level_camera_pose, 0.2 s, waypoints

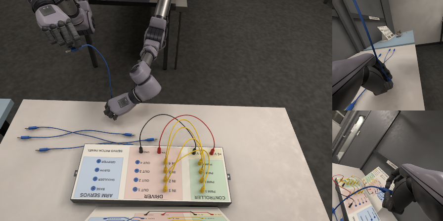R -247 431 546, 34 85 -40, 50 -52 -69, 0, tips 15 35 109, 22 55 110, 5 45 63, -12 43 56, -28 40 51. L -204 796 604, -40 90 19, 80 23 56, 5, tips 14 -38 124, 21 -58 126, 5 -57 126, -11 -51 122, -29 -52 109. Base. Camera 839, 3 79 61, 100 -4 0
R438608387534585460550448431000t500500500i500500500m500500500r500500500l500500500 L449699401460590519580523556005t500500500i500500500m500500500r500500500l500500500 B500500500

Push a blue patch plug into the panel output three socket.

R438608386534585460550448431000t503515492i499484488 L449699401460590519580523556000t503483494i499513495m500506497r500501500l500499500
